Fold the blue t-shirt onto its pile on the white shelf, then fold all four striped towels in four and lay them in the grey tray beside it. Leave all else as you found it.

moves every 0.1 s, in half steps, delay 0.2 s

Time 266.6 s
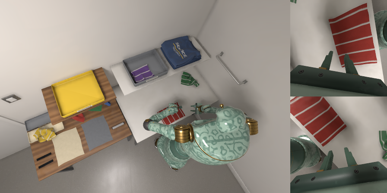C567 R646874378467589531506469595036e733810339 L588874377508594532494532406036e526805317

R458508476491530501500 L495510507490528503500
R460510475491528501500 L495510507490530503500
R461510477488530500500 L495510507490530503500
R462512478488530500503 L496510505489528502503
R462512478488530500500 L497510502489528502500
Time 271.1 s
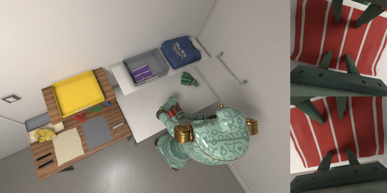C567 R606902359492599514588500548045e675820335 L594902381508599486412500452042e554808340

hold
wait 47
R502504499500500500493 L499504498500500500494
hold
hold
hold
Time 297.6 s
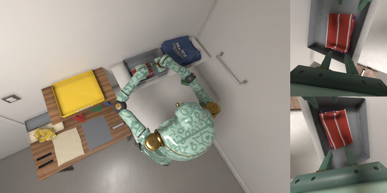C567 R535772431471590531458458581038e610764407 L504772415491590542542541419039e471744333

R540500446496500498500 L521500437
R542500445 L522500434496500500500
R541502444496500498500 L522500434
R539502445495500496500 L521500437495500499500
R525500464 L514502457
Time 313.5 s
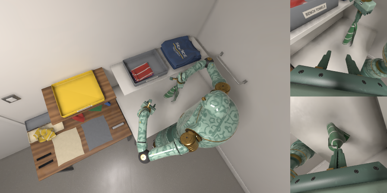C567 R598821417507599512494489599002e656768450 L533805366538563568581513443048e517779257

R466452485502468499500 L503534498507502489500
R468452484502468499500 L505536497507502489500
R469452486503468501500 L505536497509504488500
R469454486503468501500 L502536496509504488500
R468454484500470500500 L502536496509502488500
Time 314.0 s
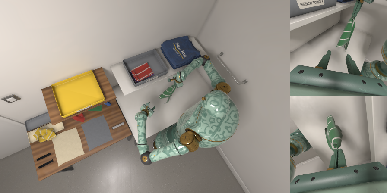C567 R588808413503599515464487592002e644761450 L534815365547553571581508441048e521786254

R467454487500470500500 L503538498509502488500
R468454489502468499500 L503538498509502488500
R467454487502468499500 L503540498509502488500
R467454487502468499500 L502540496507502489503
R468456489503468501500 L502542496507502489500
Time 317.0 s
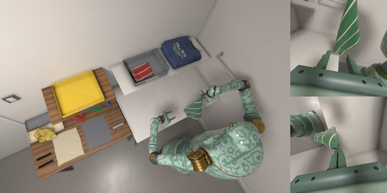C567 R639786373503598517455486588002e704748384 L587835350585531543545500411051e538802256

hold
hold
hold
hold
hold
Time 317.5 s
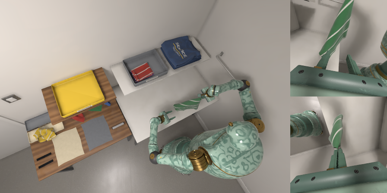C567 R638786374503598517455486588002e704748385 L586835350585531543545500411051e538802256

hold
hold
hold
hold
hold
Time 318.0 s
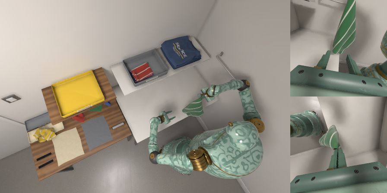C567 R638786374503599517455486588002e704748385 L586835351585531543545500411051e538802256

hold
hold
hold
hold
hold
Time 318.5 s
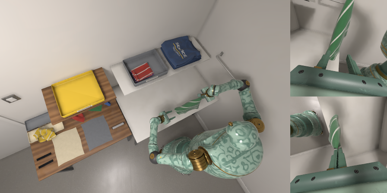C567 R638786374503599517455486588002e704748385 L586835351585531543545500411051e538802256

hold
hold
hold
hold
hold
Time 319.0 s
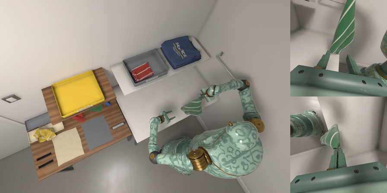C567 R638786374503599517455486588002e704748385 L586835351585531543545500411051e538802256

hold
hold
hold
hold
hold
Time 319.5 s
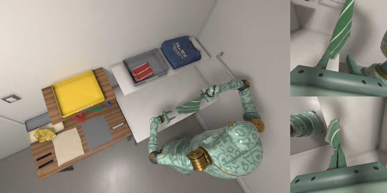C567 R638786374503599517455486588002e704748385 L586835351585531543545500411051e538802256

hold
hold
hold
hold
hold
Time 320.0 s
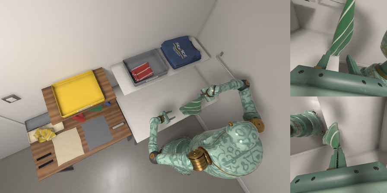C567 R638786374503599517455486588002e704748385 L586835351585531543545500411051e538802256

hold
hold
hold
hold
hold
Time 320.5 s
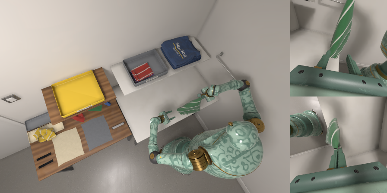C567 R638786374503599517455486588002e704748385 L586835351585531543545500411051e538802256

hold
hold
hold
hold
hold
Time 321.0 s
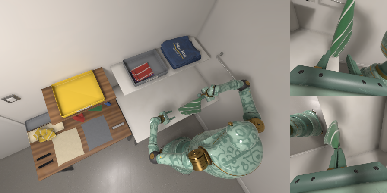C567 R638786374503599517455486588002e704748385 L586835351585531543545500411051e538802256

hold
hold
hold
hold
hold
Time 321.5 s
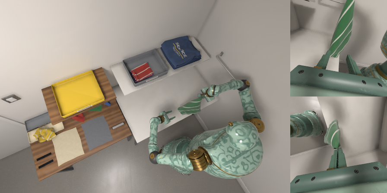C567 R638786374503599517455486588002e704748385 L586835351585531543545500411051e538802256

hold
hold
hold
hold
hold
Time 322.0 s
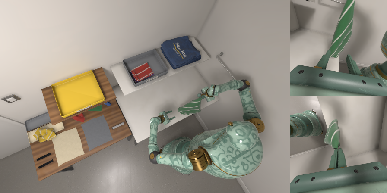C567 R638786374503599517455486588002e704748385 L586835351585531543545500411051e538802256

hold
hold
hold
hold
hold
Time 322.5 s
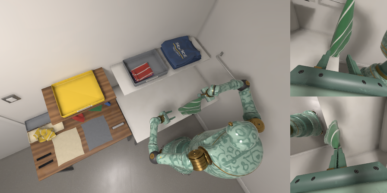C567 R638786374503599517455486588002e704748385 L586835351585531543545500411051e538802256

hold
hold
hold
hold
hold
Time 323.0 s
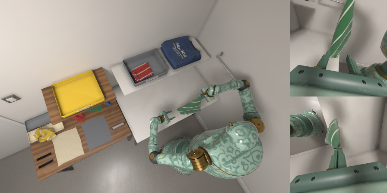C567 R638786374503599517455486588002e704748385 L586835351585531543545500411051e538802256

hold
hold
hold
hold
hold
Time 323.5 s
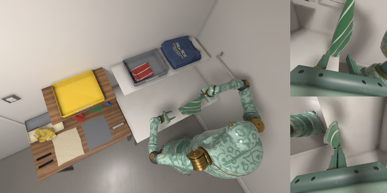C567 R638786374503599517455486588002e704748385 L586835351585531543545500411051e538802256

hold
hold
hold
hold
hold
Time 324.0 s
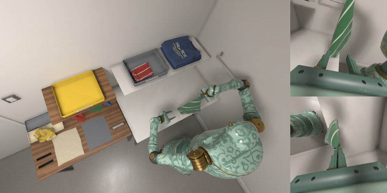C567 R638786374503599517455486588002e704748385 L586835351585531543545500411051e538802256

hold
hold
hold
hold
hold
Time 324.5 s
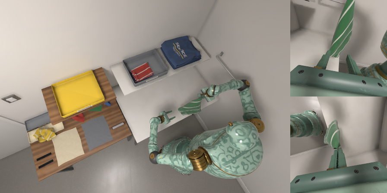C567 R638786374503599517455486588002e704748385 L586835351585531543545500411051e538802256

hold
hold
hold
hold
hold
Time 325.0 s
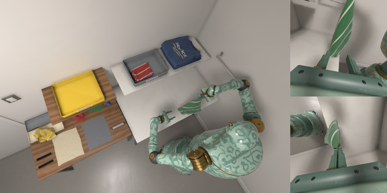C567 R638786374503599517455486588002e704748385 L586835351585531543545500411051e538802256

hold
hold
hold
hold
hold
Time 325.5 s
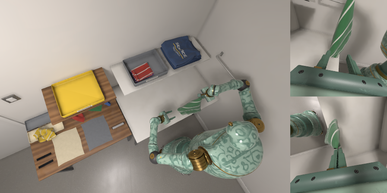C567 R638786374503599517455486588002e704748385 L586835351585531543545500411051e538802256

hold
hold
hold
hold
hold
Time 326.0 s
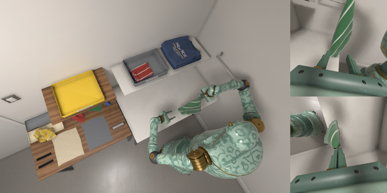C567 R638786374503599517455486588002e704748385 L586835351585531543545500411051e538802256

hold
hold
R495494491500514500500 L503504501
R488488484500526500500 L504508500500500500497
R484484481500530500500 L506510499
R486486480500530500500 L507510500
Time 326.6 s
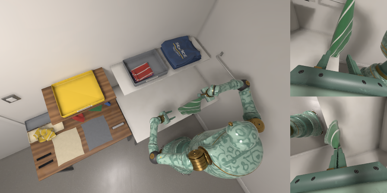C567 R638786374504599517459486590002e703746385 L587835351585531543545500411051e538802256

R488488484500530500500 L510510501
R489488485498532501500 L510510501
R489486485498532501500 L510512501
R488486484500530500500e480476493 L510514501500500500497
R491490484500530500500 L512514500501500497500
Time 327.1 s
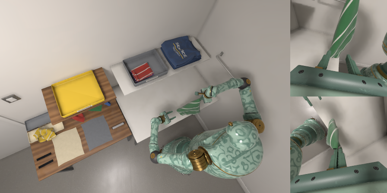C567 R634782369508599515486486598002e697737383 L589838351585531543545500411048e540804256

R492490486500530500500 L513512502502500496500
R490490487500532500500 L513512502504500495500
R490490487500532500500 L514512501503500494500
R493492488500530500500 L517514502503500494500
R493492488500530500500 L517514502503500494497
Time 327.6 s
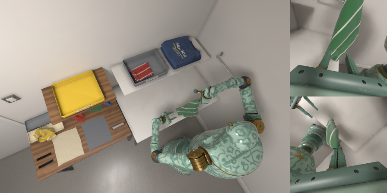C567 R631779365512599512515486598002e693730381 L592842352586528543545500411045e543807257

R494492490500530500500 L520514502503500494500
R494492490500530500500e492486493 L520514502503500494500
R495494491500530500500 L522514501503500494500
R495494491501532502500 L522516501503500494497
R496494493501530502500 L523518503504500495500
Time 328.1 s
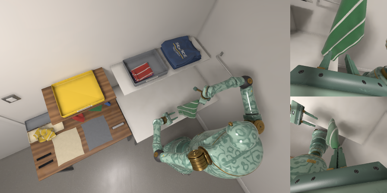C567 R629778363516598508542486590002e690724379 L597846352587521544545500411042e548811259

R496494493500530500500 L524518502503500494500
R499496494500532500500 L526518501503500494500
R500498496500532500500 L527518503503500494500
R500498496498530501500 L527520503503500494500
R501498497498528501500 L527520503502500496496
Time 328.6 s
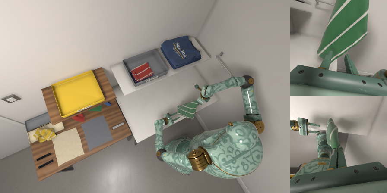C567 R628776361517598504566486573002e688719377 L603851353589514544545500411039e555816261

R499498498500518500500 L529522502502500496500
L530522503503500494500e539518512
L530522503503500494500e542518513
L532520502503500494500
L521512500
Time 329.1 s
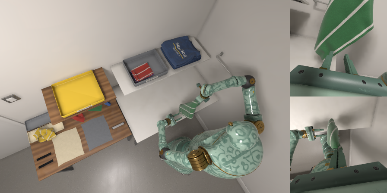C567 R627776360517598500579486559002e688717376 L611857353589508544544500410035e563820264

L506504499500500500500
hold
hold
hold
hold
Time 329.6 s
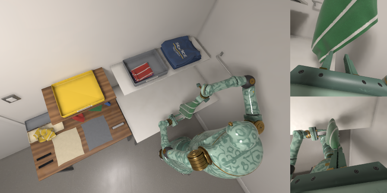C567 R627776360517598500579486559002e688717376 L615860354590505544544500410035e568822265

hold
hold
hold
hold
hold
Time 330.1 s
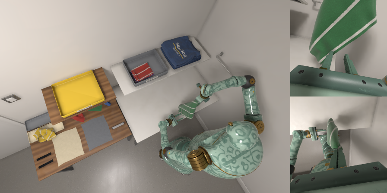C567 R627776360517598500579486559002e688717376 L615860354590505544544500410035e568822266

hold
hold
hold
hold
hold
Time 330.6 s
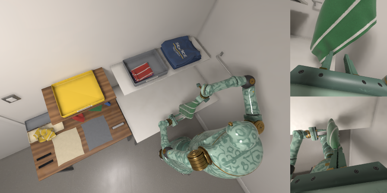C567 R627776360517598500579486559002e688717376 L615860354590505544544500410035e568822265

hold
hold
hold
hold
hold
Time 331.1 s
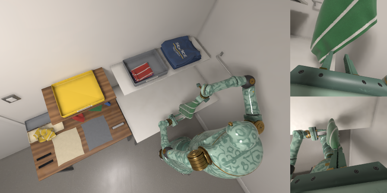C567 R627776360517598500579486559002e688717376 L615860354590505544544500410035e568822265

L506504490504490495497
L511510482507482492500e542522457
L513510479509478488497
L512506481509476488495
L509504488507476489500
L507504492507478489497
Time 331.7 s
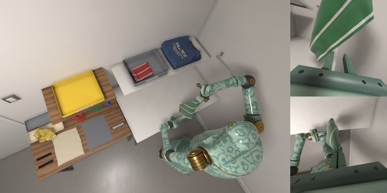C567 R627776360517598500579486559002e688717376 L617861351585498553553501415029e575825259

L504502495510478489500e560510479
L504498500508478490500
L510496506505486493500
L514494513
L519492521
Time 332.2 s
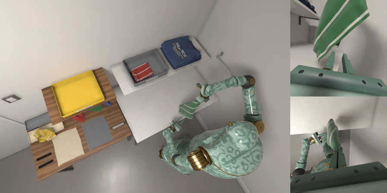C567 R627776360517598500579486559002e688717376 L619862349571486569570500429024e588828251

L524492525
L527490526
L526490524
L523490524
L522492522
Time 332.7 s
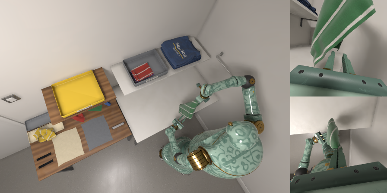C567 R628776360517598500579486559002e688717376 L625860354569484570571500430024e592828255

L519494521
L522494522
L522492522
L518494519
L511498510
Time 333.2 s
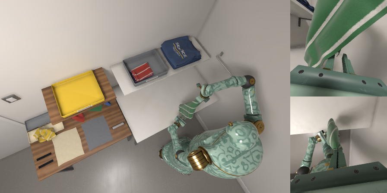C567 R628776360517598500579486559002e688717376 L630858360569484570571500430024e595828260

L504498502
hold
hold
hold
hold
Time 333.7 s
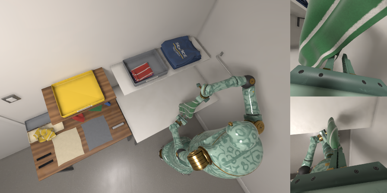C567 R627776360517598500579486559002e688717376 L633857363569484570571500430024e597828262

hold
hold
hold
hold
hold
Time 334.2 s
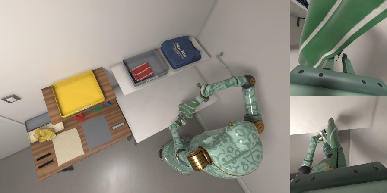C567 R628776360517598500579486559002e688717376 L633857363569484570571500430024e597828262

hold
hold
hold
hold
hold
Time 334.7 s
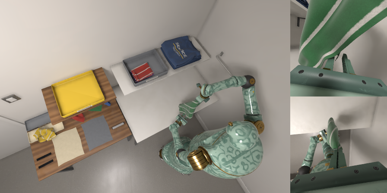C567 R628776360517598500579486559002e688717376 L633857363569484570571500430024e597828262

hold
hold
L501498502500498500493
L502496503
L502498503500500500500
L501500502500500500494
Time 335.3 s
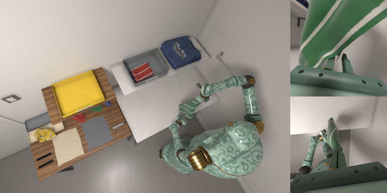C567 R627776360517598500579486559002e688717376 L633857363569484571572500430017e597828262

hold
L500498500500500500497
hold
L500500500500500500497
hold
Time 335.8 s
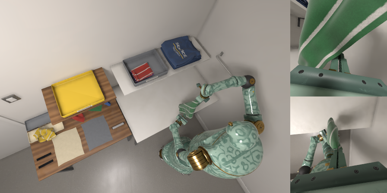C567 R628776360517598500579486559002e688717376 L633857364569484571572500430006e597828263

hold
hold
hold
L501498497500500500504
hold
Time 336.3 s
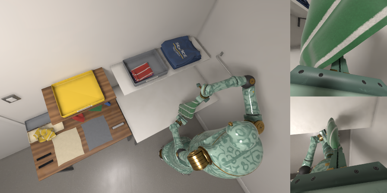C567 R628776360517598500579486559002e688717376 L633857364569484571572500430002e597828263

hold
L500500500
hold
hold
hold
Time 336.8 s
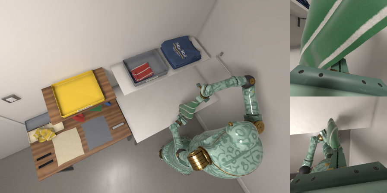C567 R628776360517598500579486559002e688717376 L633857364569484571572500430002e597828262

hold
hold
hold
hold
hold
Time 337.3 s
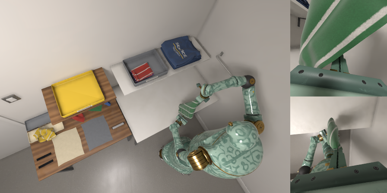C567 R628776360517598500579486559002e688717376 L633857364569484571572500430002e597828263

hold
hold
hold
hold
hold
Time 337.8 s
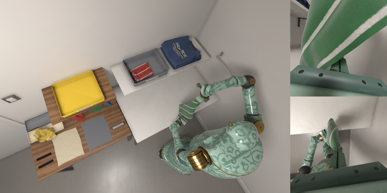C567 R628776360517598500579486559002e688717376 L633857364569484571572500430002e597828263

hold
hold
hold
hold
hold
hold
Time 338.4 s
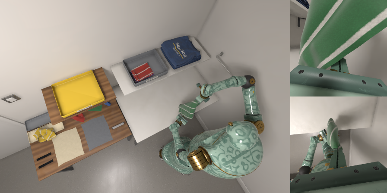C567 R628776360517598500579486559002e688717376 L633857364569484571572500430002e597828263

hold
hold
hold
hold
R503500501497516499500e507506505 L499500498498502504500
R505502501494532501500 L498500497496502505500
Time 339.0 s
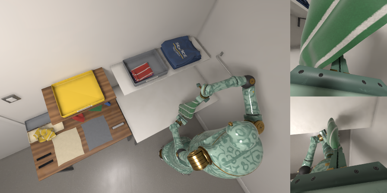C567 R628776360517598500579486559002e688717376 L633857364569484571572500430002e597828263

R506506503492536502500 L497500495494502506500
R508506502492538502500 L495500491494502506500
R507506500491538501500 L491500489494502506500
R507506500491536501500 L488500488494502506500
R505508501492536502500 L486498487497502506500
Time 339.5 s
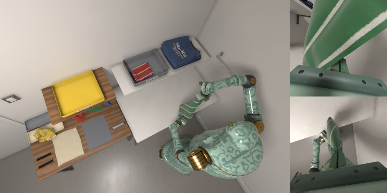C567 R629777361515598490592490538002e692718377 L633857363570490570571500429002e595828260

R507508500492536502500 L484498488497502506500
R508508502491538501500 L483498487494504506500
R508510502491536501500 L482498485492504507500
R507510500487534505500 L478498483490504511500
R506510499484532509500 L476498479486506515500
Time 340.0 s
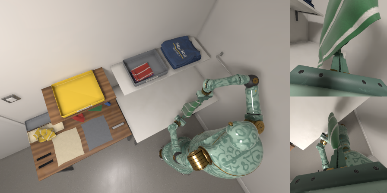C567 R631780361509597478600492505002e698719378 L628857360572498569569501428002e589828255

R508510498481530511500 L471496475485506518500
R510512497481530511500 L464496470485506518500
R510512497482530508500 L456496468485508518500
R510512497482530508500 L452492465483508519500
R510516497481530511500 L452492465483506519500
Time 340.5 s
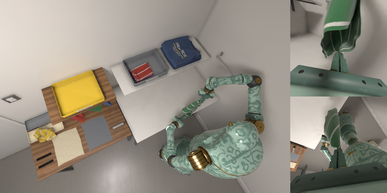C567 R633783361493593463597498476002e708725380 L620857354574516565566501425002e576826248

R510516497481530511500 L451492464482506517500
R509516495483530510500 L453490463484508516500
R507518496483528510500 L453488463483508519500
R506522494482524513500 L453486463482508520500
R507524492483520515500 L454484464482508520500
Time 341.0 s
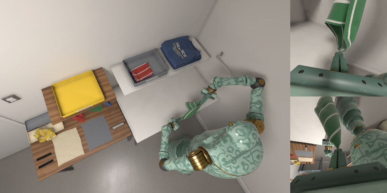C567 R635787360473584453587500450002e722733381 L607855344573539557561500421002e557817243

R508526490484520516500 L453482463482508520500
R509530488484520516500 L451478459480508521500
R510534485484518516500 L450474458480508521500
R510536485484516516500 L451474459481508523500
R508536486483518515500 L455474462483508522500
